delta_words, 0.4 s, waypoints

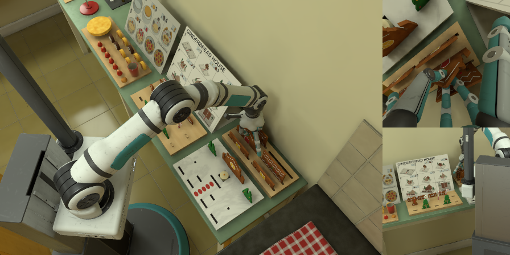R 174 1252 701, 0 100 0, 84 0 54, 5, tips 0 -11 147, 112 -36 130, 7 8 148, -7 8 148, -112 -36 130. Base. Camera 1370, -5 86 50, 100 6 0

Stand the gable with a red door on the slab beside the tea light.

R up 10 close 5t500513493i491503508m492490492r508490492l510503508 B500500500
